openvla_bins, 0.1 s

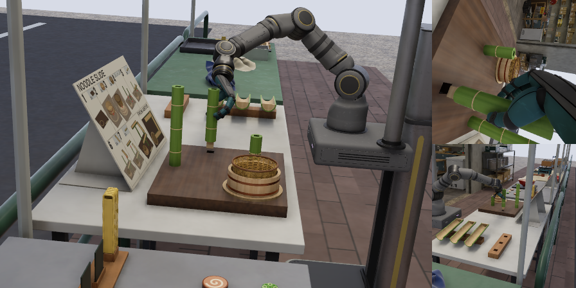R -7 -87 1616, -58 79 -21, 67 32 -68, 26, tips 15 20 105, 17 59 106, 3 58 105. Base. Camera 582, 6 -95 -32

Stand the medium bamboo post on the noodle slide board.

129 130 129 128 128 128 36 128 128 128 128 128 128 128 128 128 128 128 128
